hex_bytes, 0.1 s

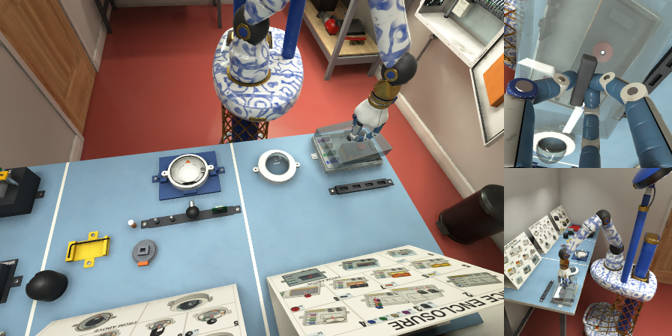R 373 598 522, 2 100 1, 12 1 -99, 8, tips 0 -21 146, 9 3 147, -1 6 142. Base. Camera 1542, 5 84 55, 100 -6 0

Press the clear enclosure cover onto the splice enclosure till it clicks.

8007FA80280581B845DBB800800800800800800800800800800800800
